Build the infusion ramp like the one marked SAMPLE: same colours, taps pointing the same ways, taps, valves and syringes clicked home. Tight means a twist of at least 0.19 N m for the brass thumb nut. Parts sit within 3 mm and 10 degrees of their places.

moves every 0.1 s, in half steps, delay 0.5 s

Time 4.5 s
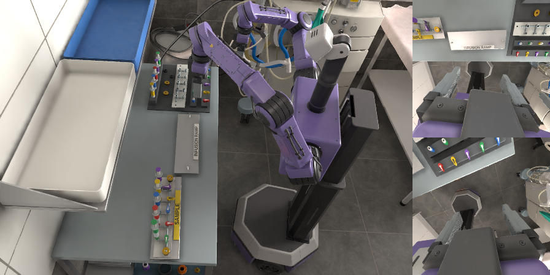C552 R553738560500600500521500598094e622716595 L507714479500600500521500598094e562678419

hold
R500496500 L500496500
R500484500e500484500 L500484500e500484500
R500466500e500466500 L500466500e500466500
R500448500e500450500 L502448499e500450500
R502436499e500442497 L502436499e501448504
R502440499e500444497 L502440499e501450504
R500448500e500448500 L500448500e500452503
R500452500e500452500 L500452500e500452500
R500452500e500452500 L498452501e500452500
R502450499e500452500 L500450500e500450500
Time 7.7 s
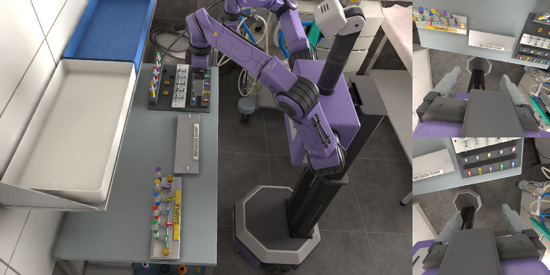C552 R535713542500600500502500600094e596690591 L506689454500600500502500600094e572653406

hold
hold
hold
hold
R497502500
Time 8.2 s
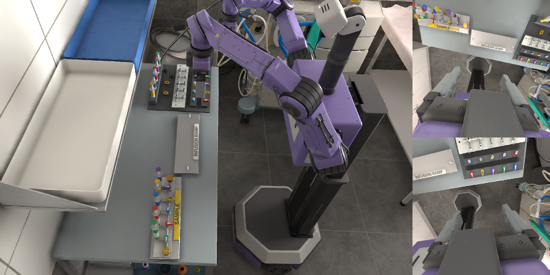C552 R534713542500600500500500600094e594691590 L506688453500600500500500600094e573653406

R487504501
R471512504497502500500
R454520508
R437534513496504498500e465510493
R422544518496502498500e459516493
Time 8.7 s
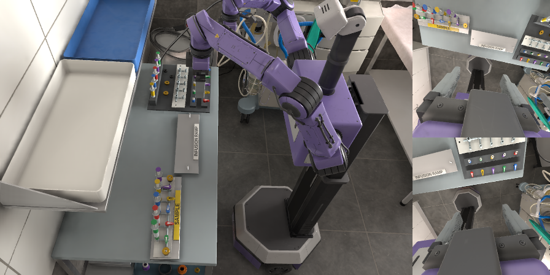C552 R534713542500600500500500600094e594690590 L506689453500600500500500600094e573653406

R411560522494504500500e452524491
R402574528e450532491
R399588533497504503500e448536490
R400600540e447542488
R406612545e453546488
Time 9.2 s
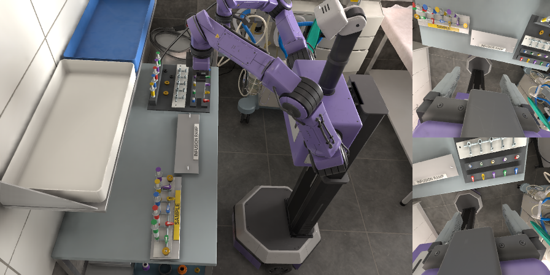C552 R527716543500600498501502600094e590691589 L506689453500600500500500600094e573653406

R416620547503500503500e455554489
R429620546505500503500e461556489
R443614544e471552491
R458602540505498503500e478548493
R471584536505498503500e485538495
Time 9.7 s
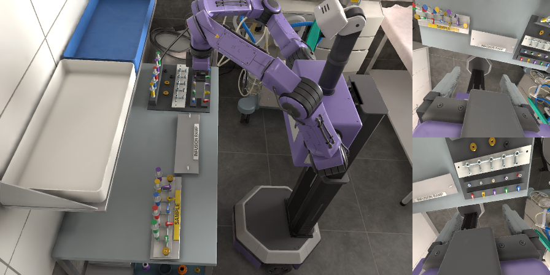C552 R506733549501600495504505600094e579697587 L506689453500600500500500600094e573653406

R481562527e489528496
R490538516503500500500e496520498
Re499508498
hold
hold
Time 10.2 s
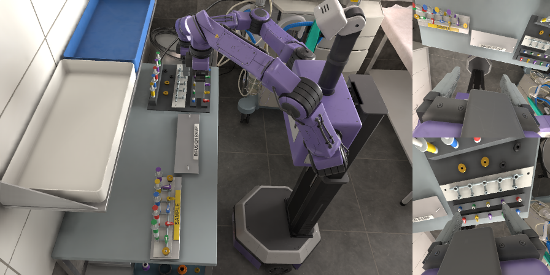C552 R490758559501600498504502600094e570708584 L506689453500600500500500600094e573654406

hold
hold
R500516500501500502460 L499516474500500500460
R500530500501500502460 L498534449500500500460
R500540500501500502460 L497552418500498500461
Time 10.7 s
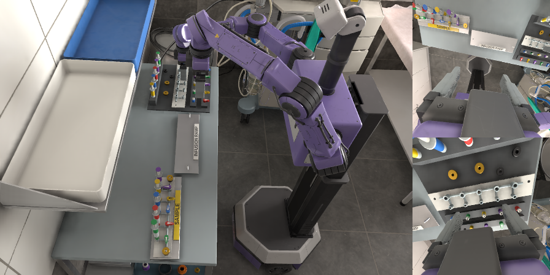C552 R488767563501600500503500600094e569712583 L506689453500600500500500600094e573654406

R500536497500500500472 L497560402
R502526499 L497564394500498500500
L497566394e513506412
L497568394500498500500
L497568394
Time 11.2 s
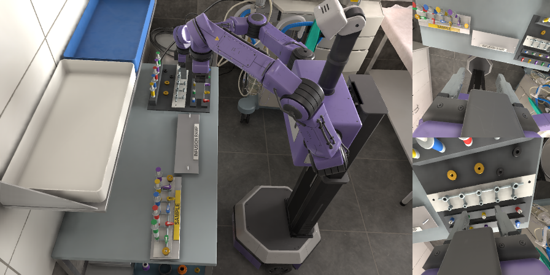C552 R488769563500600500503500600054e569713584 L506691450500600500500500600058e574653402

L496568392
L497566394
L497566394500498500500e509528428
L497566394e509534428
L497568394e509536431
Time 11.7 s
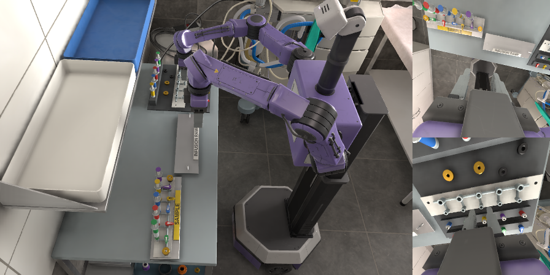C552 R488774563500600500503500600026e569714584 L505705427500600500499500600050e577653384

L497568394497498500500e510538438
L496568395
L496568395
L496568395500498500500
L497568394e510546448
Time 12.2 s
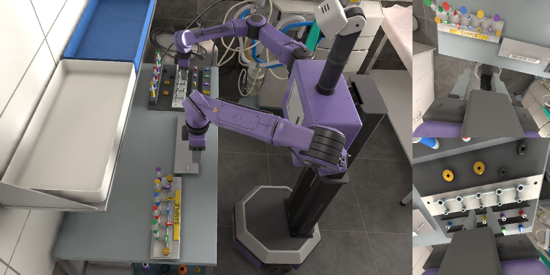C552 R488774563500600500503500600026e569714584 L505721403500600501498499600050e580658367

L497568394500498500500e509550450
L497568394498498501500e507550454
L495568400e505548461
L497564412e502542469
L498540440e501528480
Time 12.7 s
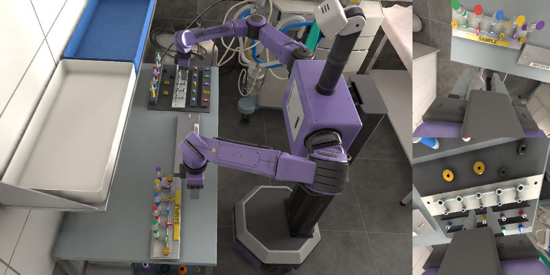C552 R488774563500600500503500600026e569714584 L504736379500600500497500600050e582667354

L501516470e502512493
L499498493e502502499
hold
hold
hold
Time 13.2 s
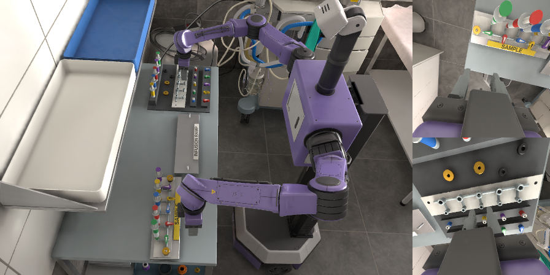C552 R488774563500600500503500600026e569714584 L503752356500600500495500600050e584678344

L500500500
R500502500
R500514500
R500530500
R500542500e499520498 Le500500500
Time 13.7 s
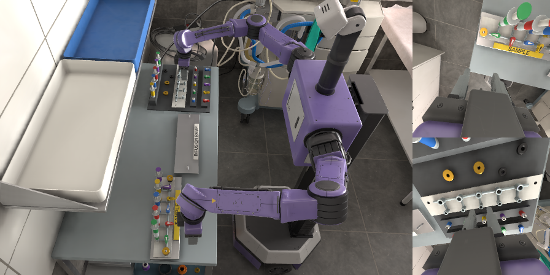C552 R488774563500600500503500600026e569714584 L503753353500600500495500600050e584680343

R499544498
R500540500501500502500
R500536500
R501524502
hold
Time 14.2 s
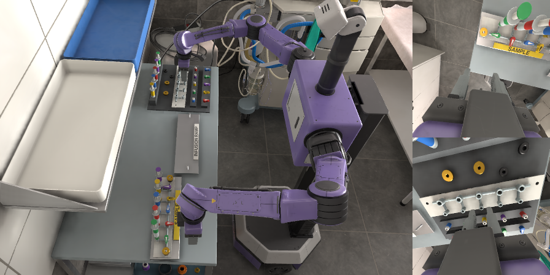C552 R488776563500600500503500600026e569715583 L503753353500600500495500600050e584680343

hold
R500500500500500500474
hold
hold
hold
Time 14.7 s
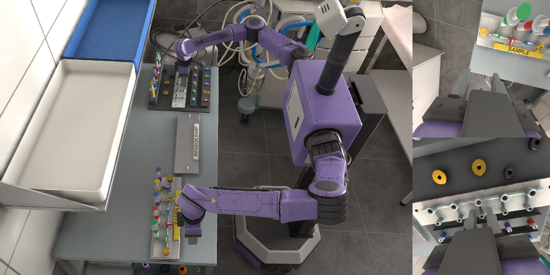C552 R488785563500600501503499600026e568718583 L503753353500600500495500600050e584680343

hold
hold
R500478497
R502458490
R506448458
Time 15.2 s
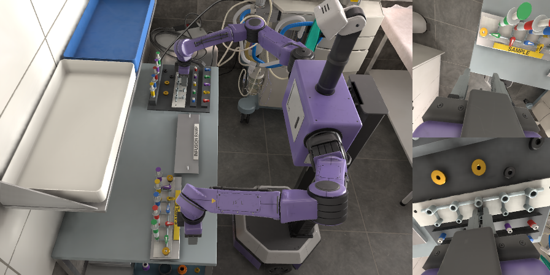C552 R488785563500600501503499600011e568718583 L503753353500600500495500600050e584680343

R511456419e489486494
R515472386e480492486
R515482372e473494478
R517492371e465496472
R517494371
R517494374
R517492374
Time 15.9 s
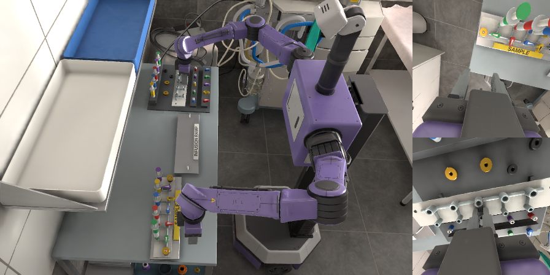C552 R489778557500600501503499600011e568715583 L503753353500600500495500600050e584680343

R515492381498494501500e459492456
R514494392498486501500e460498455
R511496421500464500500e470510465
R508496448499444498500 Le498498501
R505498466499428498500
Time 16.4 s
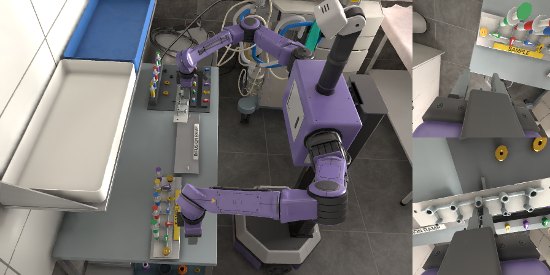C552 R492776528500600501503499600011e560714576 L503753353500600500495500600050e584680343

R505500472500424500500
R502496472500424500500
R503498470500426500500
R503498470500426500500
R505498469500426500500e490514485 Le502500499
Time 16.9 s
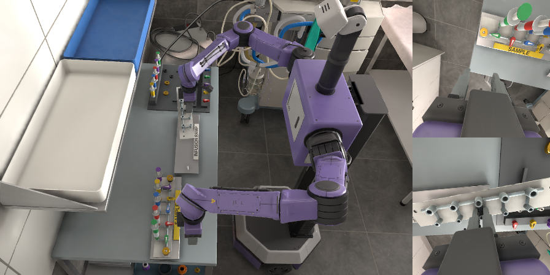C552 R495774506500600501485499599011e552714567 L503753352500600500495500600050e584679343

R503498470500424500500e490520482
R503498470500426500500
R503498470500424500500
R506498471500424500500
R505496469498424501500e492516485
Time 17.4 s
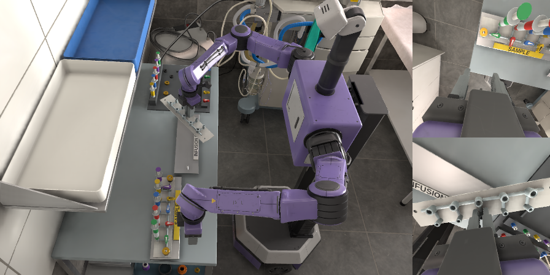C552 R496774500500600500432500574011e550716564 L503753352500600500495500600050e584680343

R505498469498426501500e490522480
R503498470500426500500e493522483
R503496470500424500500e491516481
R505498472500424500500e490518477
R505498469500424500500e493518480
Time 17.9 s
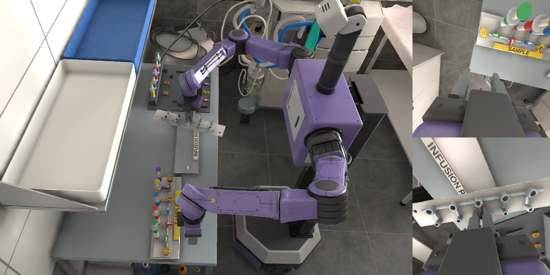C552 R497774493500600501403500523011e547719560 L503754353500600500495500600050e584679343

R503498470501426502500e492518475
R503498470501426502500
R505498472500426500500
R505498469500424500500e493516477
R506498471500424500500e493522474
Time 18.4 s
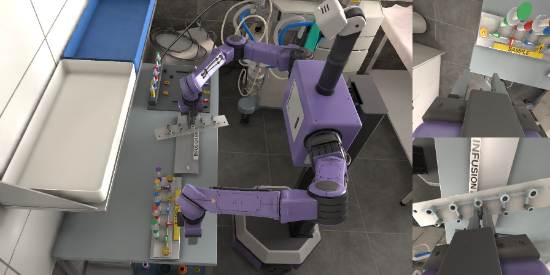C552 R498774486500600500406500465011e545723555 L503753353500600500495500600050e585680343

R505498469500424500500
R503500473500426500500
R503504476500428500500
R503516482500446500500e500526482
R502528485500466500500
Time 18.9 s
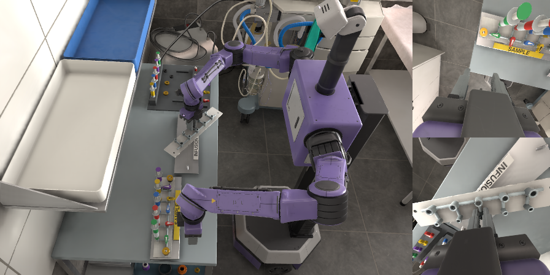C552 R498773480500600500442500419011e544727550 L503753353500600500495500600050e584680343

R502526490
hold
hold
hold
R501498502500498500500
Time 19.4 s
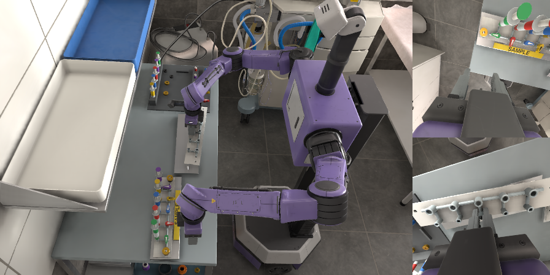C552 R499774474499600500494500400011e543731545 L503753352500600500495500600050e584680343

hold
R490498501
R472498501
R454498503
R445498503
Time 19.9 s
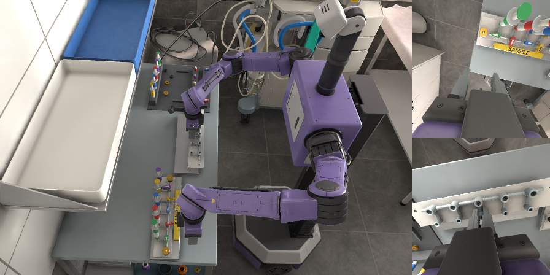C552 R500778473499600500500500400011e543734544 L503753353500600500495500600050e584680343

R449502502497500500500e493502471
R462508502e499512477
R479516500e501514486
R490518501
R497520500
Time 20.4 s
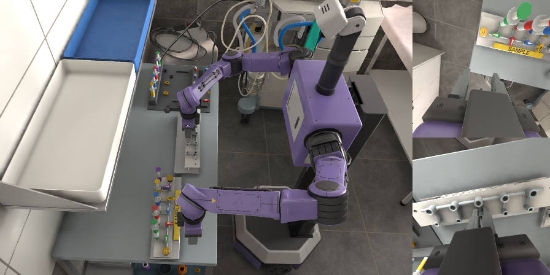C552 R494777473500600501501501400011e542733542 L503753353500600500495500600050e584680343

R500524500
R503530500
R501532502
R501524502
R500514500
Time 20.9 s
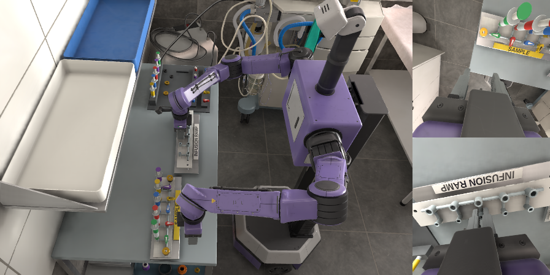C552 R487780473500600499501499400011e542734537 L503753353500600500495500600050e584680343

hold
hold
R500500500500500500511
hold
hold
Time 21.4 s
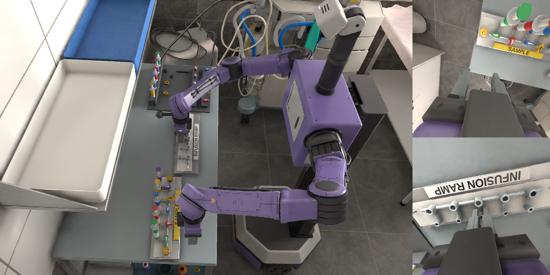C552 R488786473500600499501499400011e542737537 L503753353500600500495500600050e584680343

hold
R501496502
R500472503e498494501
R499446508500502500510
R495442531500514500500
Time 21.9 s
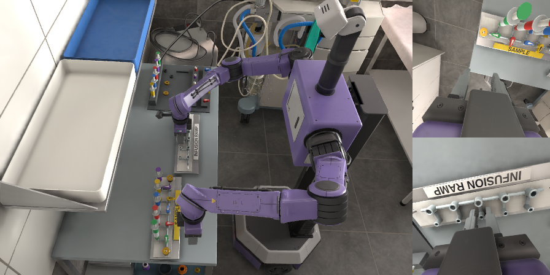C552 R488786473500600500501500400022e542737537 L503753353500600500495500600050e584680343

R492456558500526500500
R487480586500538500500e512486559
R484492600500542500500e519494564
R483502608500546500500e523498565
R481504609500546500500e524498561
R483504608500546500500e525494558
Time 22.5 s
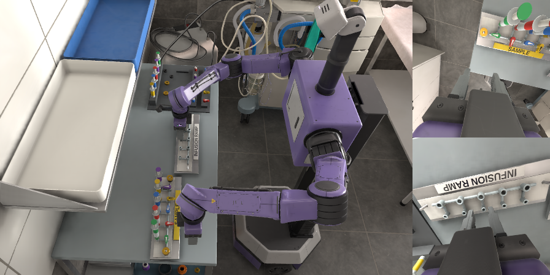C552 R487779476500600499496499400032e542734538 L503753352500600500495500600050e584680343

R483502608502546499500e525494553
R483500608502546499500e524490548
R481500609500546500500e524490546
R483500608500546500500e526494541
R483502608500546500500
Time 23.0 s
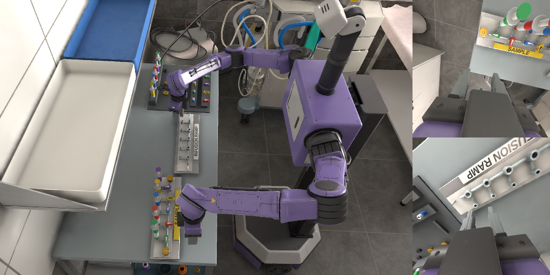C552 R483777498499600499463499407032e546732552 L503753353500600500495500600050e584680343

R483504608500546500500
R483502608500546500500
R483502608500546500500e515490524
R483502608500546500500e513496518
R483502608502546499500e509498511
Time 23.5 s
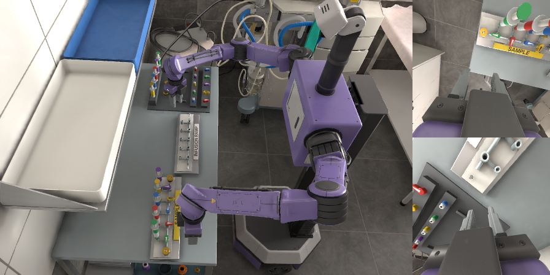C552 R479777523500600499433499426032e552730564 L503753353500600500495500600050e584680343

R483502608502548499500
R482500607501546502500
R482502607501546502500
R482502607501546502500
R483504602500544500500e483490480
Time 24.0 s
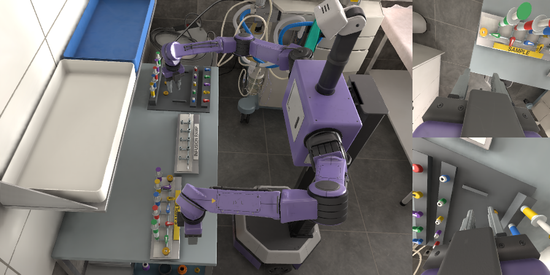C552 R475778547500600499411499454032e556728570 L503753353500600500495500600050e584680343

R486518578500534500500e482498476
R492532552503522500500e484508479
R497530524503510500500
R498516510
hold
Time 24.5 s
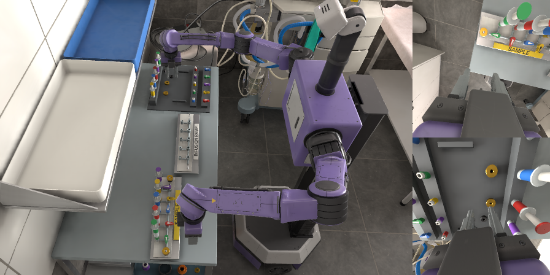C552 R471779571500600500401500489032e555726570 L503753353500600500495500600050e584680343

hold
hold
R502512499
R502526499
R503534497
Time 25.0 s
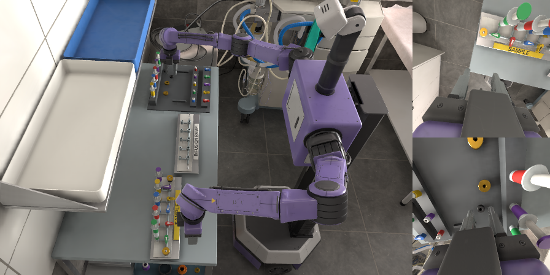C552 R470783580500600500400500503032e553726566 L503753353500600500495500600050e584680343

R502530499
R500518500
R500508500
hold
R501500502500500500468
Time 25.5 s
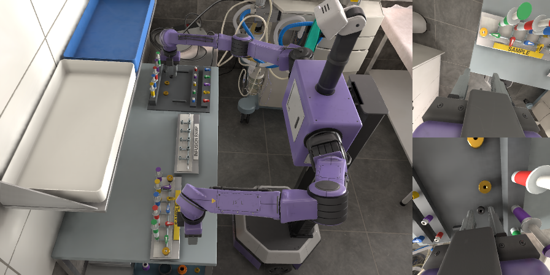C552 R470786580500600500400500503032e553727566 L503753353500600500495500600050e584680343

R501500502
hold
hold
R500496497
R502476490
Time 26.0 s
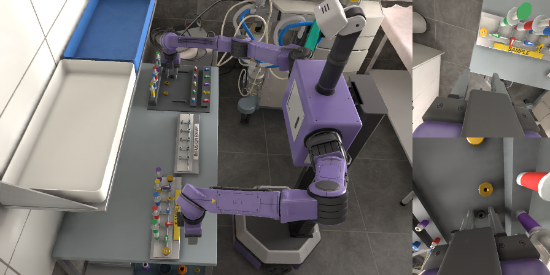C552 R470789580500600500400500503031e553728566 L503753353500600500495500600050e584680343

R503456476
R510452441
R518466405e522502526
R524480378e520510520
R524486370e511510509
R524488370e500504500
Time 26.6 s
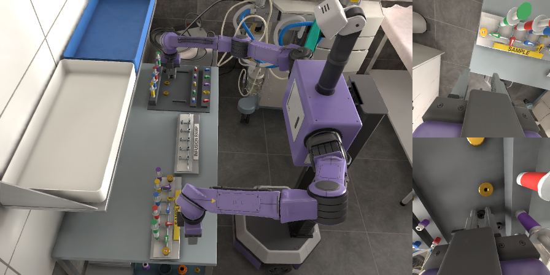C552 R470788580500600500400500503019e553728566 L503753353500600500495500600050e584680343

R524490370499498498500e493500492
R524488370e487500485
R523488368e479498476
R523488368e478498472
R523488368e472494466
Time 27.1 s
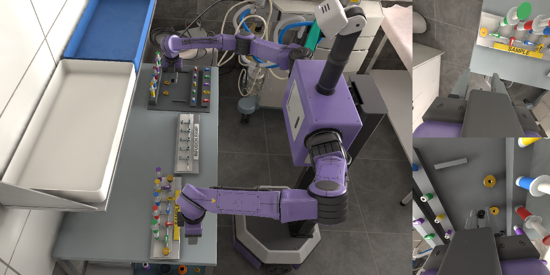C552 R473781560499600501400499503019e557728571 L503753353500600500495500600050e584680343

R524488370e470496460
R523488371e466494452
R523488371499498498500e467494447
R523488371e467494441
R523488371e467494436
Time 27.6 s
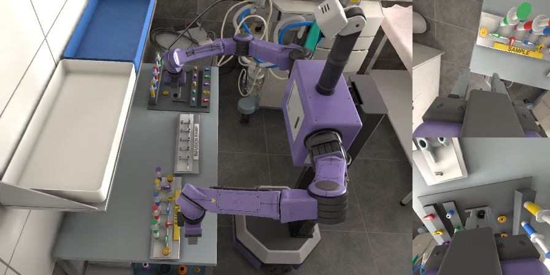C552 R479778531500600501400500502019e554728568 L503753353500600500495500600050e584680343

R523488371e468490430
R524488373498498501500e471492427
R523488371e473488420
R523488371e475490410
R523488371e479492404
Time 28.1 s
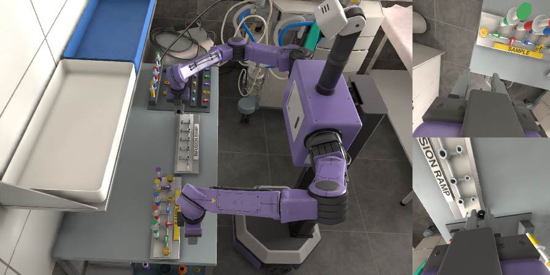C552 R484776502500600500400500501019e547726557 L503753353500600500495500600050e584680343

R524488373e485492401
R524488373e490488394
R524488373e497484391
R522492377500498500500e506486386
R518508405e510498409
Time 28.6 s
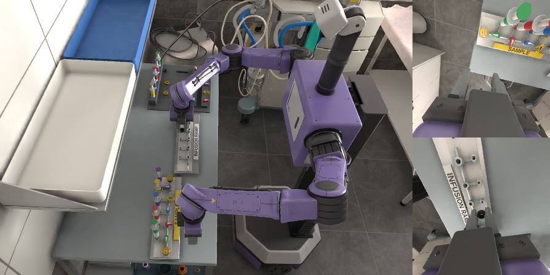C552 R489773473500600500400500500019e540724539 L503753353500600500495500600050e584680343

R511524440
R504526475498500501500
hold
hold
hold
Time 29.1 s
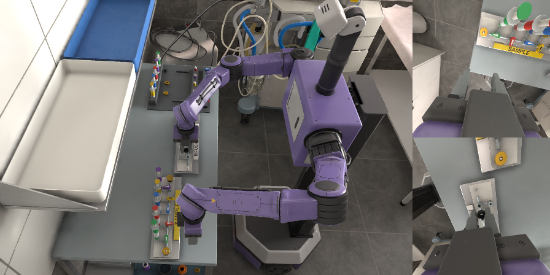C552 R495770444500600500400500500019e539721515 L503753353500600500495500600050e584680343

hold
R500518500
R497534500
R498542501
R500534500
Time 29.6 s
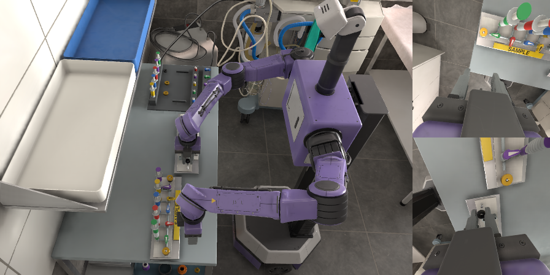C552 R496774436500600500400500500019e540722508 L503753353500600500495500600050e584680343

R500528500
R500526500
R500530500e503520495
R500530500e505522496
R500522500
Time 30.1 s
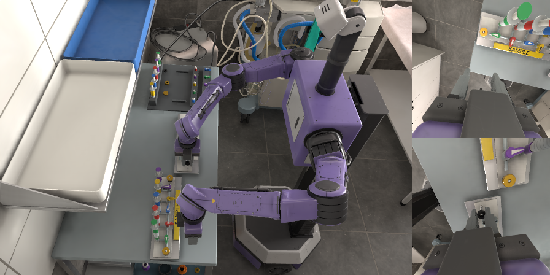C552 R496779436500600500400500500019e540724507 L503753353500600500495500600050e584680343

hold
hold
hold
R500500500500500500510
R500500500500500500508
